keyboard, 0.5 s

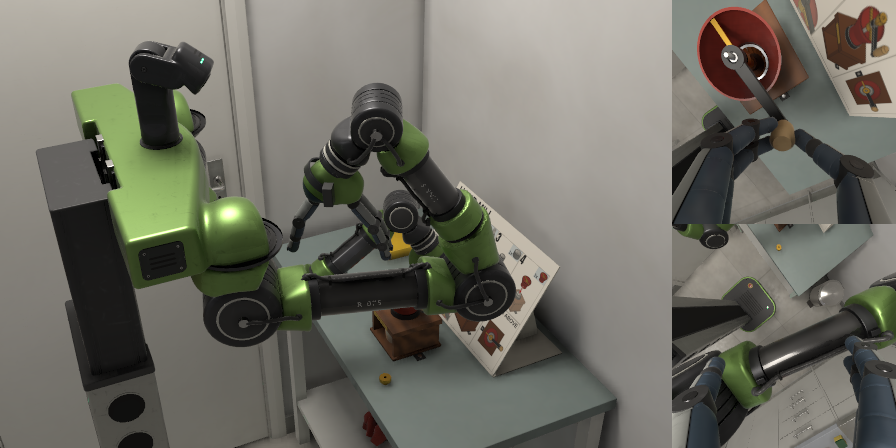R -20 719 1065, 5 100 3, 98 -4 -18, 126, tips 0 -75 146, 12 74 147, -12 74 147. L 159 1139 1461, -5 100 3, 96 6 -26, 16, tips 0 17 144, 12 -15 146, -12 -16 146. Base. Camera 2103, -2 54 84, 100 4 0

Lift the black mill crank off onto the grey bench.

L> d2 r30 k3 e1 x15 thumb 0 -4 -3 index 0 3 -1 middle 0 3 -1
